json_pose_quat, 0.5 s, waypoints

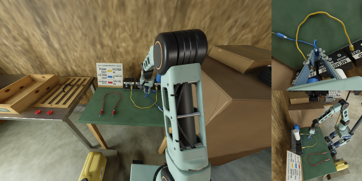R 608 73 95, 30 -9 -95, 28 96 0, 17. Base. Head 3 41. Camera 4 140 615, 76 4 -65, 6 -100 0
{"arm": {"position": [0.608, 0.073, 0.095], "rotation": [0.155, 0.141, 0.978, -0.022], "gripper": 0.017}, "base": [0.000, 0.000, 0.000], "head": [0.056, 0.708]}

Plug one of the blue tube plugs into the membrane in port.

{"arm": {"position": [0.648, 0.098, 0.062], "rotation": [0.156, -0.004, 0.988, 0.001], "gripper": 0.000}, "head": [0.054, 0.708]}
